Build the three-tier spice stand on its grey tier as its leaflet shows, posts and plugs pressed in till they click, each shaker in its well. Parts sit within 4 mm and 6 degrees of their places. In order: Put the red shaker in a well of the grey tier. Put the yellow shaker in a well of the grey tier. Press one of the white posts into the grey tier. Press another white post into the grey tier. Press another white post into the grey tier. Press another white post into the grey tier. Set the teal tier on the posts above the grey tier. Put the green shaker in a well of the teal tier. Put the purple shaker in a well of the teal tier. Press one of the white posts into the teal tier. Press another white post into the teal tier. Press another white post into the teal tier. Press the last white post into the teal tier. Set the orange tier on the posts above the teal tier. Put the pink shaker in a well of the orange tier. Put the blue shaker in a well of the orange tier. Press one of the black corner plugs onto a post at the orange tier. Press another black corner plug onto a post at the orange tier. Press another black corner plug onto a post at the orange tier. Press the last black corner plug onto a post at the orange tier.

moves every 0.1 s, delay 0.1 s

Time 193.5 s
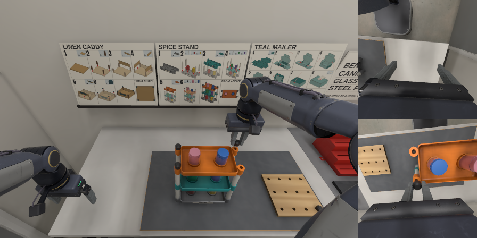C541 R553621352500600500400500499022e569541278 L412646309500600500400500499110e420539248 E500541

R504503500
R503504500
R501506499
R500509499
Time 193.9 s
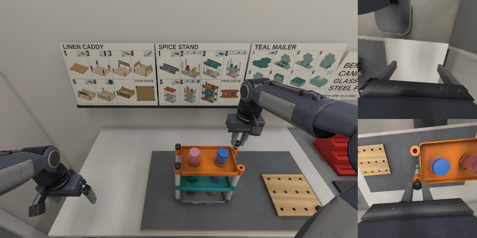C541 R554622353500600500400500499022e570541279 L412646309500600500400500499110e420539248 E500541

R500512499
R500513499
R501513499
R501510499
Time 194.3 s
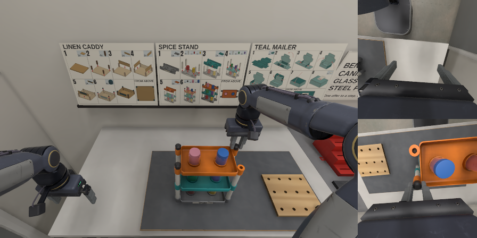C541 R554628353500600500400500499022e569542280 L412646309500600500400500499110e420539248 E500541

R501508499
R501509499
R501508499
R501502499
R501496499
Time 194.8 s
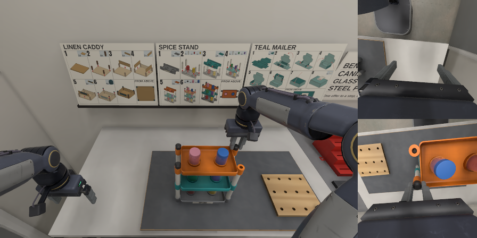C541 R554628353500600501400500499022e569542281 L412647309500600500400500499110e421539248 E500541

R501495499
hold
hold
hold
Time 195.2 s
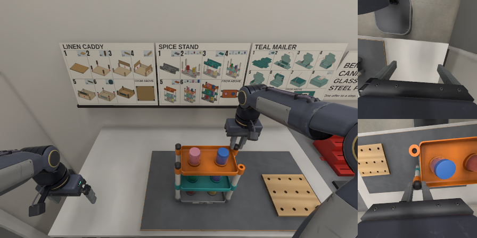C541 R554627352500600500400500499022e569542280 L412646309500600500400500499110e420539247 E500541

hold
R501500499
R501502499500500501515
hold
R501500499500500500500
hold
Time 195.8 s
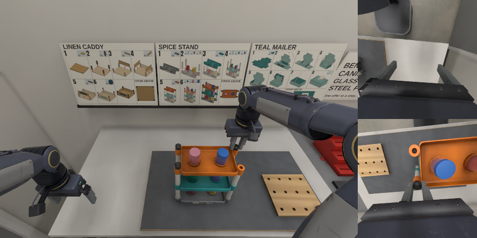C541 R554628353500600500400500499022e569542280 L412646309500600500400500499110e420539248 E500541

hold
hold
R500497499
R501488498
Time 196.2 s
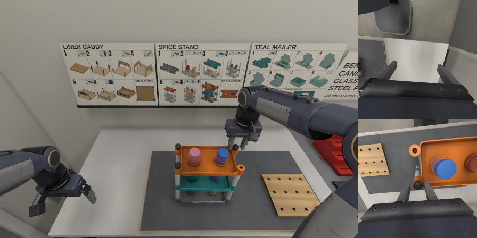C541 R554628353500600500400500499037e569542281 L412646309500600500400500499110e420539248 E500541

R504479497500500500503
R515480494
R528490490
R541503486
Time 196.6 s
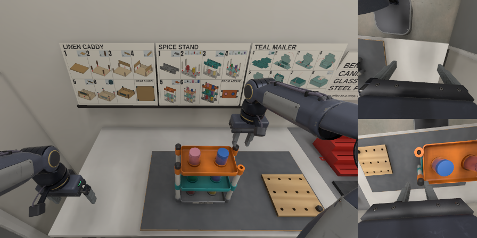C541 R558621351500600500400500499038e571541277 L412646309500600500400500499110e420539248 E500541

R547515483
R548523483
R548526483
R546527484
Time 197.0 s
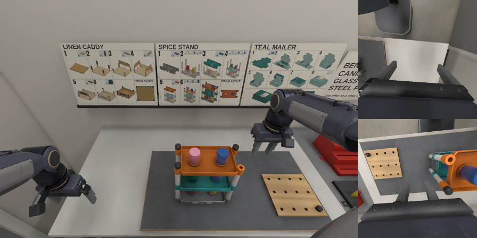C541 R577628345500600500400500499040e575541272 L412646309500600500400500499110e420539248 E500541

R546528484
R546530483
R545530483
R543530484
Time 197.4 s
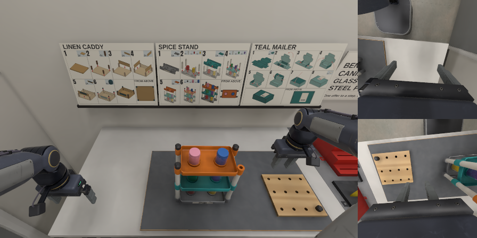C541 R597641339500600500400500499040e579543273 L412646309500600500400500499110e420539248 E500541

R544531485
R543531485
R544532484
R542531485
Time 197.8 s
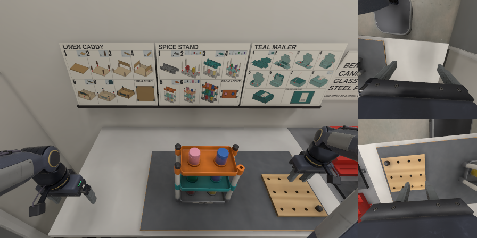C541 R616655333499600500400499499040e585547278 L412646309500600500400500499110e420539248 E500541

R543532484
R543533484
R542533485
R540532486
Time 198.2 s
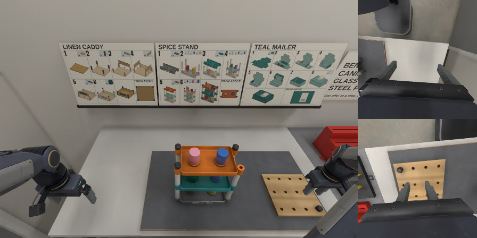C541 R634669327499600500400499499040e594555285 L412646309500600500400500499110e420539248 E500541

R537530487
R528522490
R519515493
R509506496
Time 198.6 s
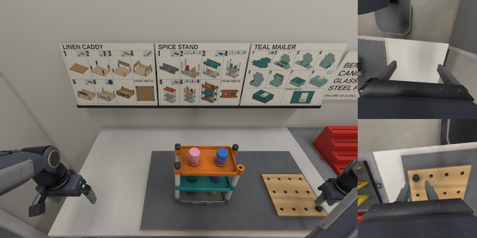C541 R648680322499600500400499499040e604566288 L412646309500600500400500499110e420539248 E500541

R502501498
hold
hold
hold
hold
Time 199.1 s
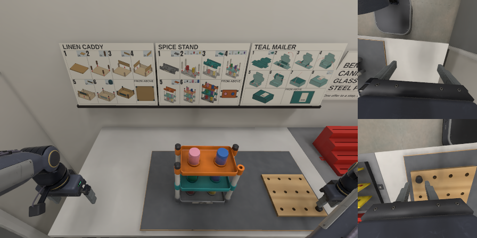C541 R650682322500600500400500499040e605568289 L412646309500600500400500499110e420539248 E500541

R498499499
hold
hold
hold
R497508499
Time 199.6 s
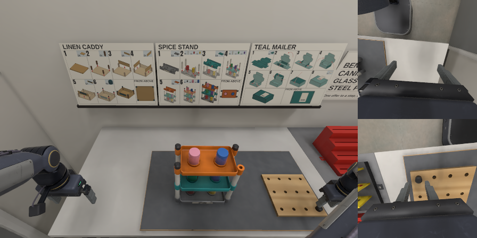C541 R649682322500600500400500499040e605567289 L412646309500600500400500499110e420539248 E500541

R495518499
R496521499
R499517498
R500509498
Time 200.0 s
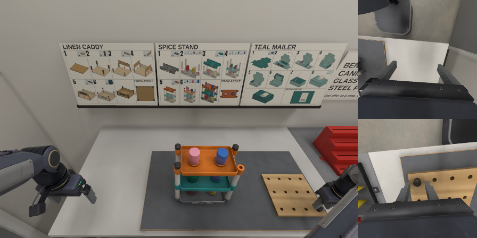C541 R648688321500600500400500499040e607570290 L412646309500600500400500499110e420539248 E500541

R499503499
hold
R499499499500500499460
hold
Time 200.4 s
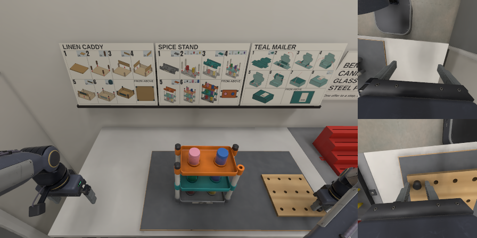C541 R648690321500600500400500499040e607572291 L412646309500600500400500499110e420539248 E500541

hold
hold
R500499500
hold
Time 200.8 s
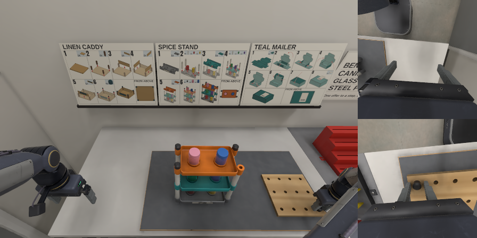C541 R648690321500600500400500499027e607572291 L412646309500600500400500499110e420539248 E500541

hold
hold
R499497499
R499488499
R498476499
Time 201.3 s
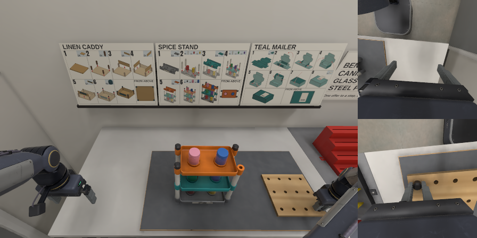C541 R648690321500600500400500499022e607572291 L412646309500600500400500499110e420539248 E500541

R488465500
R477460502
R467459503
R462460503500500501500
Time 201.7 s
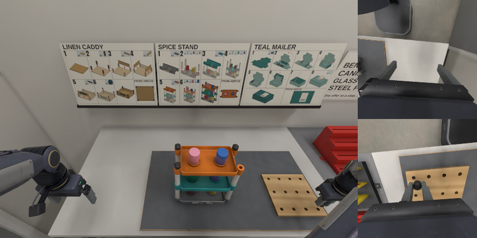C541 R643677322501600500400501499022e601562287 L412646309500600500400500499110e420539248 E500541

R459464503
R458466504
R456466504
R455467504
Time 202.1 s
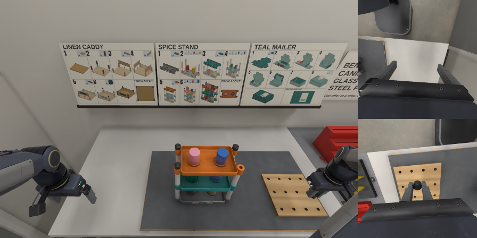C541 R627662324500600500400500499022e590550279 L412646309500600500400500499110e420539248 E500541

R455468504
R455469504
R455470504
R454470504
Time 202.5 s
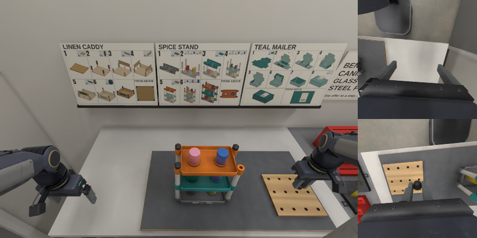C541 R608648326500600500400500499022e582542268 L412646309500600500400500499110e420539248 E500541

R454471504
R454472504
R454473504
R453474504
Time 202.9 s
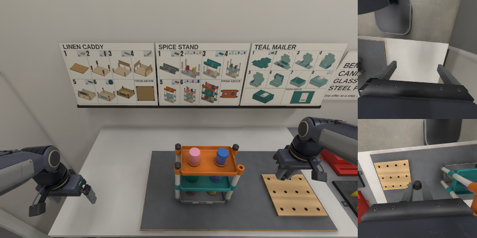C541 R588636328501600500400501499022e579540259 L412646309500600500400500499110e420539248 E500541

R451474504
R451476505
R453478505
R457483504
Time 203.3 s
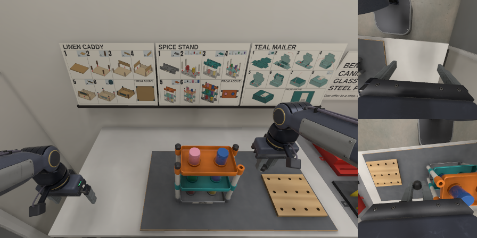C541 R568625330501600500400501499022e578539257 L412646309500600500400500499110e420539248 E500541

R466491503
R478499501
R489502500
hold
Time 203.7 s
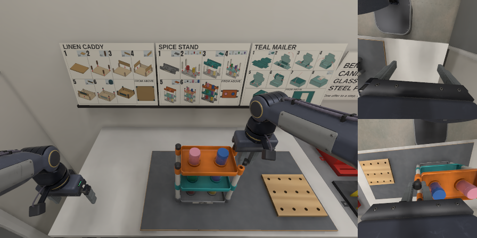C541 R553621331501600500400501499022e577539260 L412646309500600500400500499110e420539248 E500541

hold
R501499499
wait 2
R501500499
R502500499
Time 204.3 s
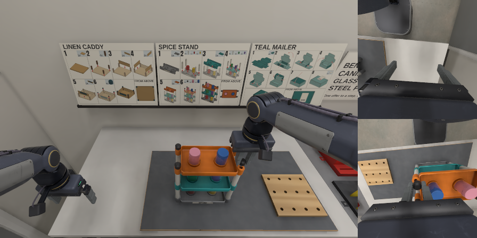C541 R552621331500600500400500499022e577539260 L412646309500600500400500499110e420539248 E500541

hold
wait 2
R502501499
R504502500
R503504500
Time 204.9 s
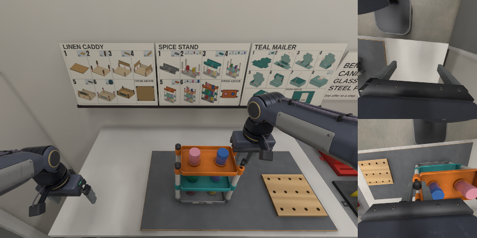C541 R553621331500600500400500499022e577539260 L412646309500600500400500499110e420539248 E500541

R501506499
R500509499
R501512499
R501513499
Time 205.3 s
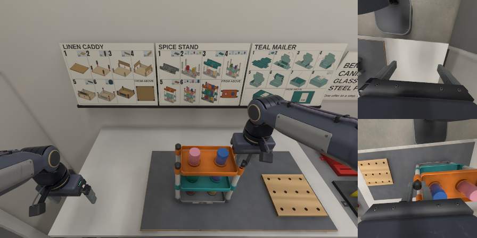C541 R554624332500600500400500499022e577539261 L412646309500600500400500499110e420539248 E500541

R500513499
R500510498
R501508499
R501509499
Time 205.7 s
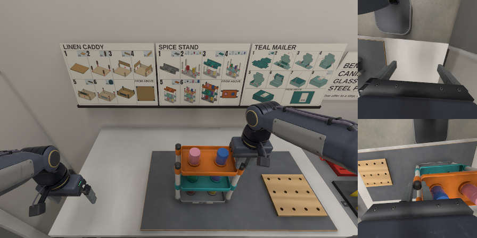C541 R554628332500600501400500499022e576539263 L412646309500600500400500499110e420539248 E500541

R501508499
R501502499
R501496499
R501495499
hold
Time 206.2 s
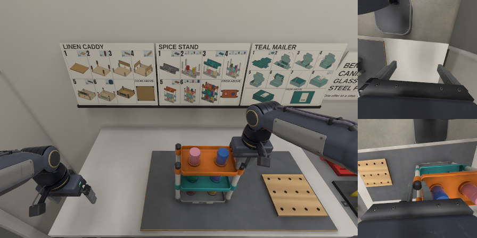C541 R554628332500600500400500499022e576539262 L412646309500600500400500499110e420539248 E500541

hold
hold
R501500499
R501502499500500501515
hold
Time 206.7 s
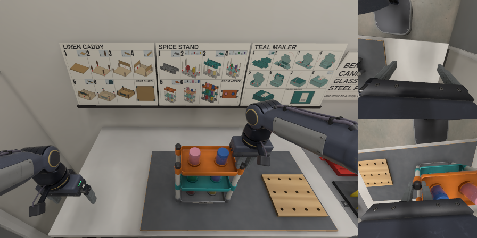C541 R554627332500600500400500499022e576539263 L412646309500600500400500499110e420539248 E500541

hold
hold
hold
hold
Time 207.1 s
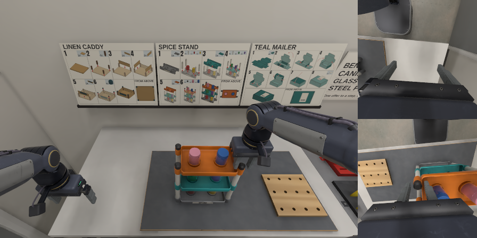C541 R554628332500600500400500499037e576539263 L412646309500600500400500499110e420539248 E500541

R500498498
R500489498
R502478497500500500540
R511468490500500500540
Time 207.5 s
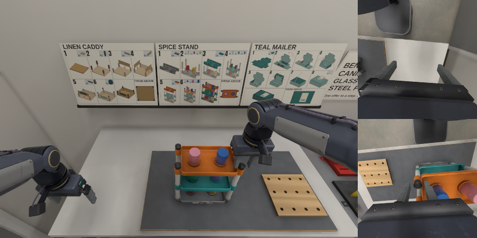C541 R554625331500600500400500499037e576539262 L412646309500600500400500499110e420539248 E500541

R521464481500500500540
R529468474500500500540
R535473470500499500528
R538480467
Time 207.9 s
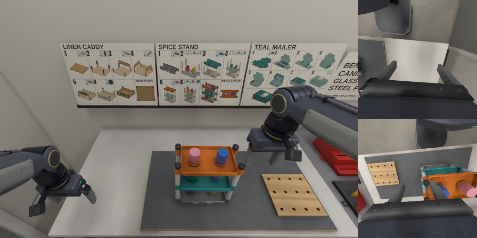C541 R563611324500600500400500499074e579539250 L412646309500600500400500499110e420539248 E500541

R540484466
R538488467
R535490470
R527493477
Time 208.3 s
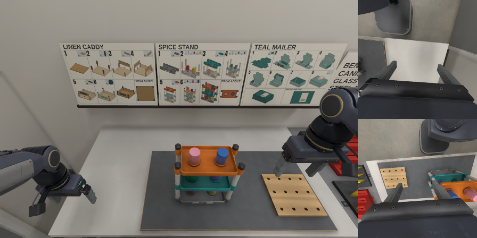C541 R580605310499600500400499498080e581542233 L412646309500600500400500499110e420539248 E500541

R519496484
R509499492
R503500497
hold
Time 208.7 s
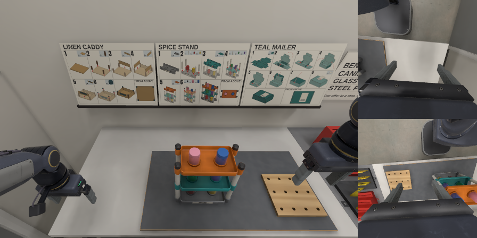C541 R587603305500600500400500498080e580543227 L412646309500600500400500499110e420539248 E500541

hold
hold
hold
R499499500
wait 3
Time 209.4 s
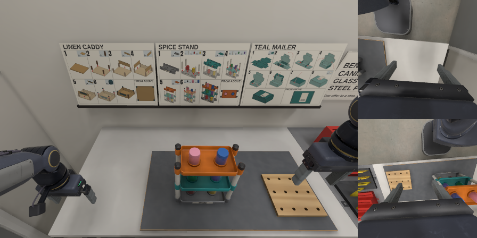C541 R586603305500600500400500498080e580543227 L412646309500600500400500499110e420539248 E500541

hold
hold
hold
hold
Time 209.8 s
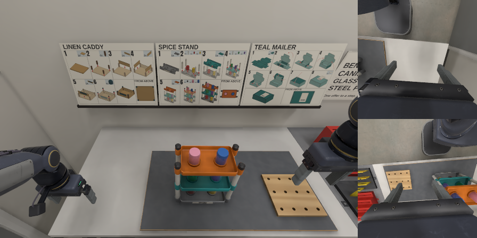C541 R586603305500600500400500498080e580543227 L412646309500600500400500499110e420539248 E500541

hold
hold
hold
hold
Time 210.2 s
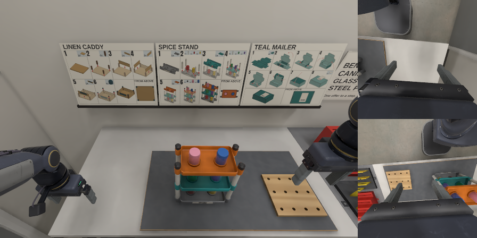C541 R586603305500600500400500498080e580543227 L412646309500600500400500499110e420539248 E500541

done
